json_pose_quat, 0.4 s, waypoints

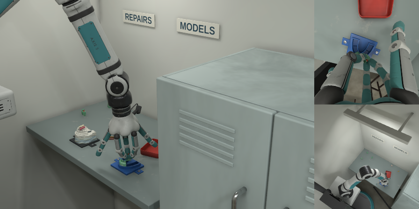R 429 -290 61, 8 -2 -100, -62 -78 -3, 9, tips 0 -13 147, 95 -31 143, 7 10 146, -7 10 146, -97 -31 142. Base. Camera -341 -1144 695, 68 63 -37, 67 -74 -2
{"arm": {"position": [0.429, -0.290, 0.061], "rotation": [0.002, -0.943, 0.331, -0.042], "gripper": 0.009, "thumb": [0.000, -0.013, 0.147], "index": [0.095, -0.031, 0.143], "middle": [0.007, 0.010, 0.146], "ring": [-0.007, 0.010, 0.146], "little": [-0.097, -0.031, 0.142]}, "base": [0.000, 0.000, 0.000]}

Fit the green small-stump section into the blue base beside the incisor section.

{"arm": {"position": [0.428, -0.289, 0.056], "rotation": [-0.002, -0.941, 0.335, -0.050], "gripper": 0.000, "thumb": [0.000, -0.001, 0.140], "index": [0.100, -0.033, 0.139], "middle": [0.005, 0.004, 0.143], "ring": [-0.003, -0.002, 0.139], "little": [-0.096, -0.031, 0.142]}}
